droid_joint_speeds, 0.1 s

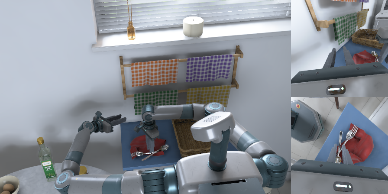R joints 87 -12 -90 72 88 -89 -32, 556 214 60, -1 0 -100, 91 42 -1, 20. L joints 44 64 -39 91 124 -41 -55, 723 361 168, 61 -73 -30, -77 -64 0, 31. Torso joints 610. Base. Camera -752 311 1364, 81 -5 -58, -10 -99 -5

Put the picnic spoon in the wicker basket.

[0.00, -0.02, 0.00, -0.05, 0.01, -0.01, -0.06, 0.84, 0.00, 0.00, 0.00, 0.00, 0.00, 0.00, 0.00, 0.76, 0.000, 0.000, 0.000, 0.00]
